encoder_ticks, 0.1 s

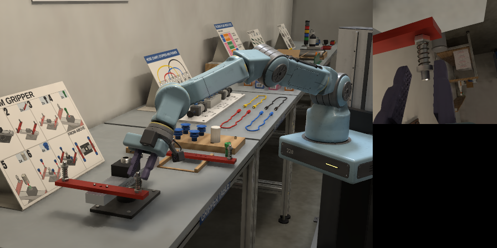R joints -15 68 -21 42 32 45 -52, 870 147 117, 57 25 -78, -43 90 -2, 28. Torso joints 506. Base. Camera 1389 1082 511, -55 -80 -25, -83 56 1
1881,2826,1807,2521,2415,2563,1461,28,506,0,0,2048

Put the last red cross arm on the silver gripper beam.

1880,2771,1812,2584,2400,2568,1431,46,506,0,0,2048
